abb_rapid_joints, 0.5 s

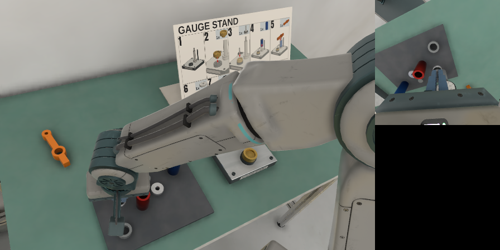R joints 15 19 28 122 -28 37 -104, 490 38 940, 13 -11 -98, 67 74 1, 4. Torso joints 502. Base. Camera 280 222 1537, 28 -58 -77, -80 -58 15
MoveAbsJ [14.9,19.5,27.6,122.3,-28.5,37.1,-104.5], vmax, fine, tool0;
g_MoveTo 4.4;
Set_torso [502.0];
Set_base [0.0,0.0,0.0];

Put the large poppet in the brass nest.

MoveAbsJ [28.1,6.7,26.4,129.1,-16.5,39.2,-117.6], vmax, fine, tool0;
g_MoveTo 0.5;
Set_base [0.1,0.0,0.0];
